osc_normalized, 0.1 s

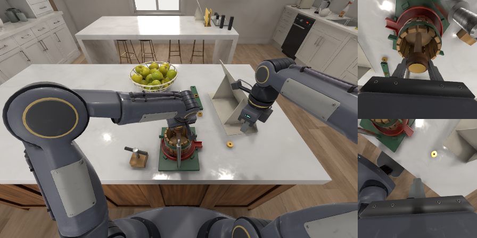R 383 -243 274, 0 1 -100, 71 -70 -1, 0. L 469 0 184, 38 11 -92, -27 96 0, 51. Base. Head 0 47. Camera 52 -1 682, 68 0 -73, 0 -100 0

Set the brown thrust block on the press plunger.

[0.000, 0.000, 0.000, 0.000, 0.000, 0.000, 1.00, 0.000, 0.000, 0.000, 0.000, 0.000, 0.000, -0.31, 0.000, 0.000, 0.000, 0.000, 0.000]
